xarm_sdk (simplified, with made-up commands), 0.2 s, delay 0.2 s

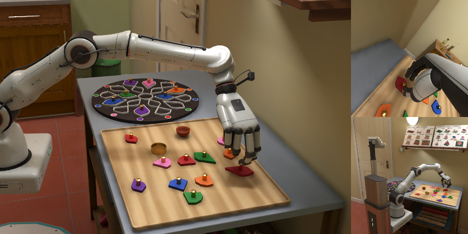R 823 -178 68, 0 1 -100, 34 -94 -1, 33, tips 22 40 176, 34 94 178, 9 94 177, -14 57 94, -31 55 85. Base. Camera 508 -1400 789, 8 90 -43, 100 -8 2
arm.set_servo_cartesian([822.8, -177.8, 67.8, -179.5, -0.2, 19.9])
arm.set_gripper_position(207)
arm.move_thumb(21.5, 39.6, 176.4)
arm.move_index(33.8, 94.1, 177.6)
arm.move_middle(8.6, 94.2, 177.5)
arm.move_ring(-13.8, 57.2, 94.1)
arm.move_little(-30.6, 55.5, 84.9)
base.move(0.0, 0.0, 0.0)

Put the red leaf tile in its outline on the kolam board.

arm.set_servo_cartesian([824.1, -177.5, 65.6, -180.0, -0.5, 19.9])
arm.set_gripper_position(208)
arm.move_thumb(20.8, 39.7, 176.4)
arm.move_index(33.8, 94.7, 177.7)
arm.move_middle(8.7, 94.9, 177.4)
arm.move_little(-30.4, 55.5, 85.0)
base.move(0.0, -0.1, 0.0)
